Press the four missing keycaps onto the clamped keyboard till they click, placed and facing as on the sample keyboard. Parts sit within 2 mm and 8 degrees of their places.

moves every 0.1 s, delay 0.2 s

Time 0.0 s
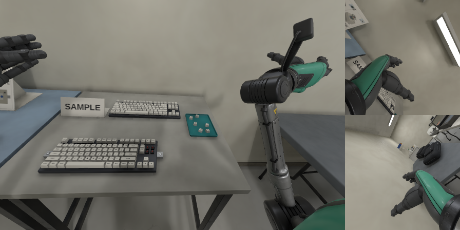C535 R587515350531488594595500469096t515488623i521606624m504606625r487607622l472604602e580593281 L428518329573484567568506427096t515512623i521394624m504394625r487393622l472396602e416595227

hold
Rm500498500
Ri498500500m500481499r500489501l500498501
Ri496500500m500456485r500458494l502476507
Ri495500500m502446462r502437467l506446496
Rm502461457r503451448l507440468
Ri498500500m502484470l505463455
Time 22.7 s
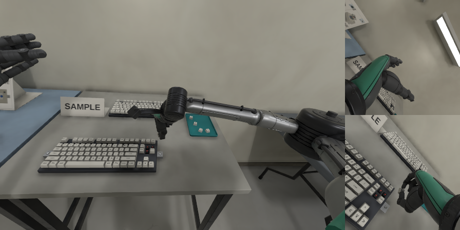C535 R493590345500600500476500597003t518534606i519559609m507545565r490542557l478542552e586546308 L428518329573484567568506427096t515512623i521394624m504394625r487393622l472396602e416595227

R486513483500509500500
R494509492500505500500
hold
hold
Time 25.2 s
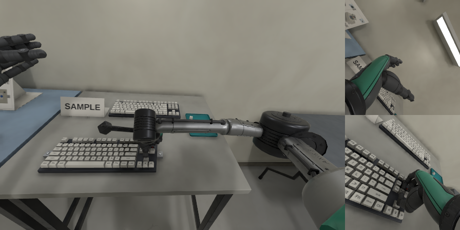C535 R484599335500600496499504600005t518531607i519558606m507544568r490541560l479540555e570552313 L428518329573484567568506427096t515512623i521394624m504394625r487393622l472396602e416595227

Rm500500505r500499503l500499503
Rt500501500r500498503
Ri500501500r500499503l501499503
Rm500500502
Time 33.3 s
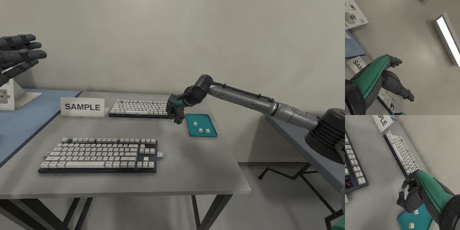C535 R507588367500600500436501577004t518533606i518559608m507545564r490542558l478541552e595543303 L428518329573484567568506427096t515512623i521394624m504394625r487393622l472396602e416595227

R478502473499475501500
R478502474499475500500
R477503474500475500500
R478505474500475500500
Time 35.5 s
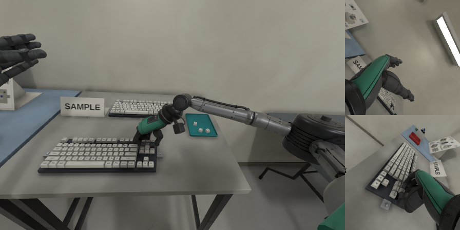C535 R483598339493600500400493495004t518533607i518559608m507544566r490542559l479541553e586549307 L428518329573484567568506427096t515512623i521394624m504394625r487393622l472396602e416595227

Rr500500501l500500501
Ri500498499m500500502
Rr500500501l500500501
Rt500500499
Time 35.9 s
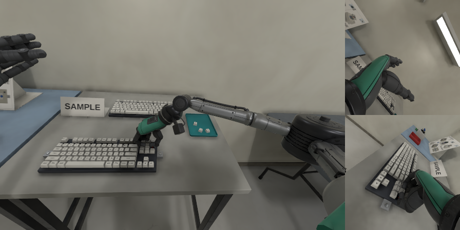C535 R483598340493600500400493495004t517533607i519559608m507544568r490541560l479540555e586550307 L428518329573484567568506427096t515512623i521394624m504394625r487393622l472396602e416595227

Rt500500499i500499500m500500499
Rt500499500i500501500r500500499l500500499
Rt500499500
Rt500498501i500503500
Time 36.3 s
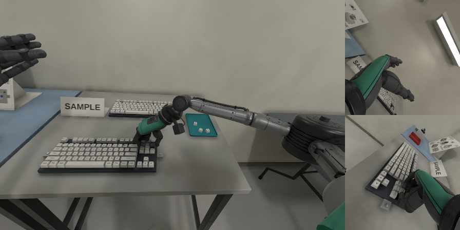C535 R483598340493600500400493495004t517532606i518559608m507544569r490541561l478540555e586550307 L428518329573484567568506427096t515512623i521394624m504394625r487393622l472396602e416595227

Rt500498500i500504500m500500501r500500501l500500501
Rr500500501
hold
hold
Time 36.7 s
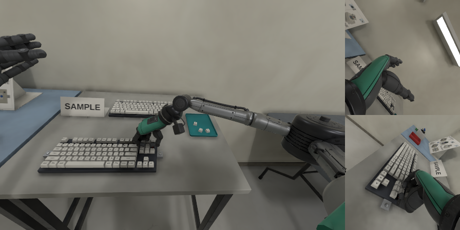C535 R483598340493600500400493495008t517530607i518562608m507544569r490541561l478540555e586550307 L428518329573484567568506427096t515512623i521394624m504394625r487393622l472396602e416595227

hold
R500495499
R499491499500500501500
R492491500500500506500m500500502r500499502l501500501
R486496500500500510500i499500500m500500503r500499503l500500502
R489501500500500508500m499500504l500500502
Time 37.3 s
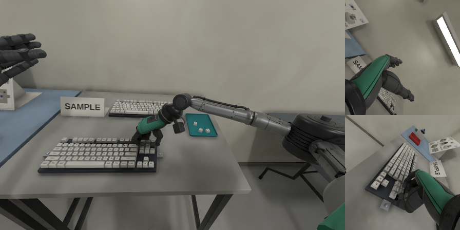C535 R483597339492600500400492495009t517530606i518563608m507544569r490541561l478540555e586549307 L428518329573484567568506427096t515512623i521394624m504394625r487393622l472396602e416595227

R495505500r500500502l500500502
R499507500r500500502
R500510499m500500501
R501510499l501499501
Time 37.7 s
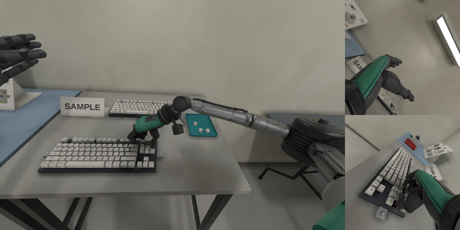C535 R479596340483599500402483495009t517530606i518563608m506543573r490540564l478540558e586551307 L428518329573484567568506427096t515512623i521394624m504394625r487393622l472396602e416595227

R501512499499500500500t500500501
R500512500
Rt501498503
Rt501497504
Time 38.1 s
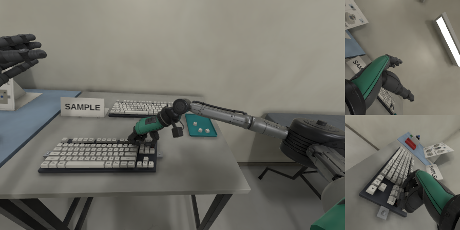C535 R479598340483598500402483495007t517532604i518564608m506543574r490540566l479539559e585552307 L428517329573483567568506427096t515512623i521394624m504394625r487393622l472396602e416595228

hold
R499509499t500496505
R499503499
R499496499500500500500t500496506
R503489501503501500500t501496506
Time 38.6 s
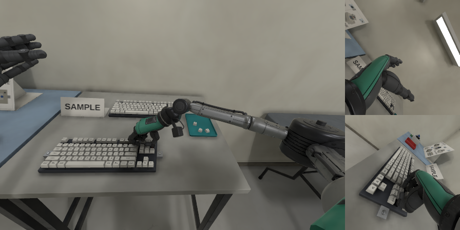C535 R479598340483599500402483496007t517532604i518564608m506543574r490540566l479539559e585552307 L428518329573483567568506427096t515512623i521394624m504394625r487393622l472396602e416595228

R511483504507504499500t501496504
R527478511513507498500t500500499
R542479518516510498500t500502497e535480480
R551485523516512500500
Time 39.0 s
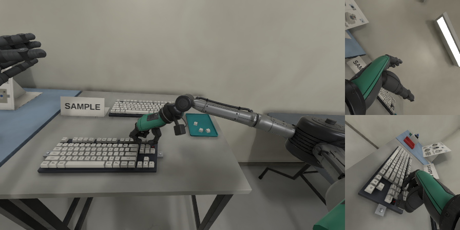C535 R482593341484599507401485498011t518527610i518564608m506543574r490540566l479539559e588550306 L428518329573483567568506427096t515512623i521394624m504394625r487393622l472396602e416595227

R553491525513513501500t500502498
R554497526507513502500
R554500527503513503500
R555504527499514504500
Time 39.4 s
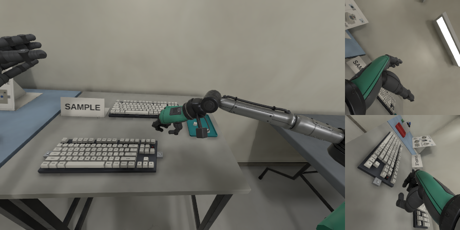C535 R503588352488595529402484512009t518530607i518564608m506543574r490540566l479539559e603544296 L428518329573484567568506427096t515512623i521394624m504394625r487393622l472396602e416595227

R555506528495514503500
R553509529489514501500
R549512528484514498500
R540515524482512495500
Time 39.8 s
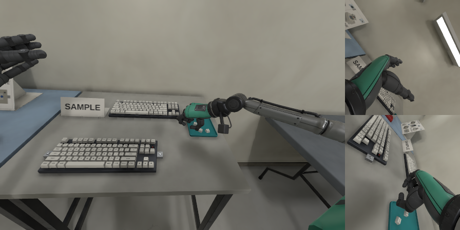C535 R525589363489595528407480531008t518530606i518564608m506543574r490540566l479539559e612540285 L428518329573484567568506427096t515512623i521394624m504394625r487393622l472396602e416595227

R530517519483509493500
R517515511487506493500
R507511505491504495500
R502506502496502497500
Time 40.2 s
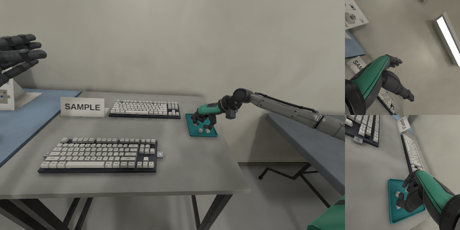C535 R541596371498600505413495548008t518530606i518564608m506543574r490540566l479539559e610542288 L428518329573484567568506427096t515512623i521394624m504394625r487393622l472396602e416595227

hold
hold
hold
R497505502500500500500e497497504
R495510504e496500504
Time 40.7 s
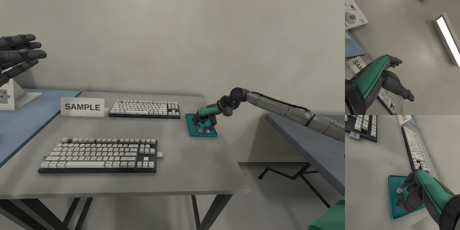C535 R542598372501600500414501551008t518530606i518564608m506543574r490540566l479539559e608543291 L428518329573484567568506427096t515512623i521394624m504394625r487393622l472396602e416595227

R496510503
R499510501
R500506500
hold
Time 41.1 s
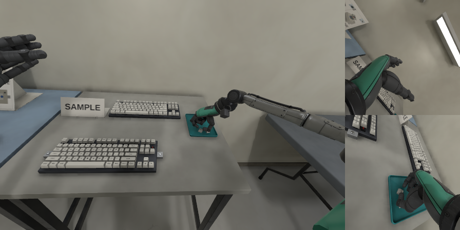C535 R541602373501600499414501551008t518530606i518564608m506543574r490540566l479539559e606544292 L428518329573484567568506427096t515512623i521394624m504394625r487393622l472396602e416595227

R500501500
hold
hold
R500499499
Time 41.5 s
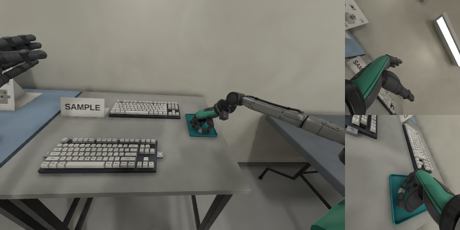C535 R541603373501600500414501551008t518530606i518564608m506543574r490540566l479539559e606544293 L428518329573484567568506427096t515512623i521394624m504394625r487393622l472396602e416595227

hold
Rt500502500i501497500
Rt500504500i501495500
hold
